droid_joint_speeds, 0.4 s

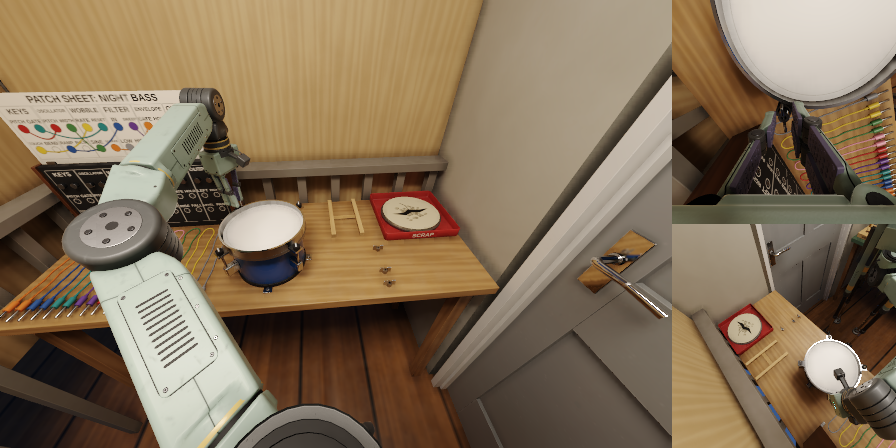R joints -37 108 84 52 79 105 110, 860 108 178, 0 0 -100, -80 60 0, 20. Torso joints 611. Head -16 39. Camera 238 -24 532, 75 -21 -63, -28 -96 0

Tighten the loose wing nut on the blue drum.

[0.02, 0.03, -0.01, -0.05, -0.01, 0.03, 0.02, 0.83, 0.000, 0.00, 0.00]
